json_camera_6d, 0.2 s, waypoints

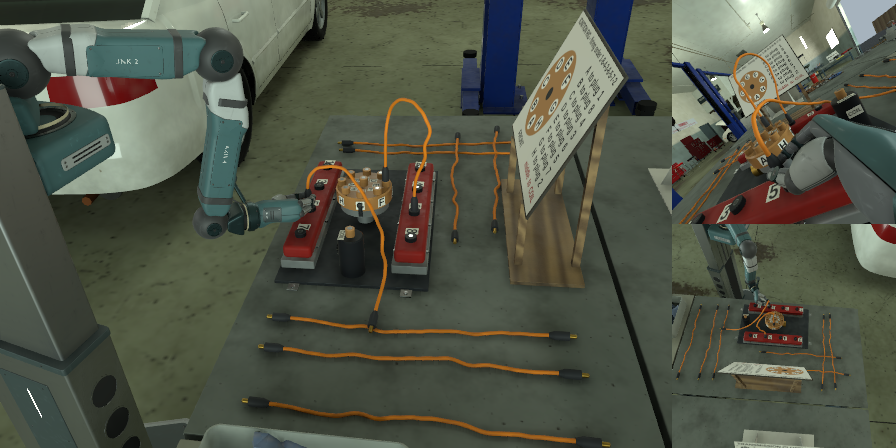R -67 -62 1403, 50 -30 81, 86 17 -47, 3, tips 17 34 124, 16 58 125, 7 45 63. Base. Camera 1660, -7 -83 -55
{"arm": {"position": [-0.067, -0.062, 1.403], "rotation": [-0.002, -0.938, -0.348, 0.864, 0.174, -0.473], "gripper": 0.003, "thumb": [0.017, 0.034, 0.124], "index": [0.016, 0.058, 0.125], "middle": [0.007, 0.045, 0.063]}, "base": [0.000, 0.000, 0.000]}

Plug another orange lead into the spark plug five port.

{"arm": {"position": [-0.068, -0.061, 1.405], "rotation": [0.001, -0.939, -0.345, 0.864, 0.174, -0.473], "gripper": 0.000, "thumb": [0.015, 0.065, 0.110], "index": [0.022, 0.027, 0.108], "middle": [0.007, 0.045, 0.063]}, "base": [0.000, 0.000, 0.000]}
